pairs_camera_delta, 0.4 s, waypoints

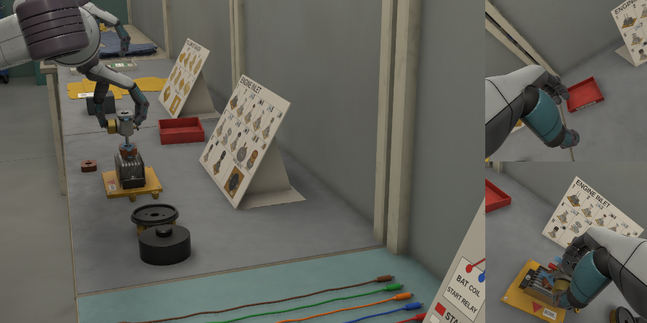R -339 -117 1778, 3 95 32, 96 -11 25, 72, tips 22 13 154, 34 105 154, 9 105 154. L -450 -366 2144, 3 95 32, -95 12 -29, 70, tips 21 -13 153, 34 -103 155, 9 -103 154. Base. Camera 628, -3 -95 -31

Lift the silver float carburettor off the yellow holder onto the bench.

R: position x=+5 y=-54 z=-34 rotation rx=+0.3 ry=+0.1 rz=-0.1 grip=-16 thumb thumb_x=+1 thumb_y=+21 thumb_z=-2 index index_x=-1 index_y=-11 index_z=-1 middle middle_x=+0 middle_y=-11 middle_z=-2 | L: position x=-1 y=+0 z=+0 rotation rx=-0.1 ry=+0.1 rz=-0.1 grip=+1 thumb thumb_x=+0 thumb_y=+0 thumb_z=+0 index index_x=+0 index_y=+0 index_z=+0 middle middle_x=+0 middle_y=+0 middle_z=+0 | base forward=+0 left=+0 turn_left=+0.0
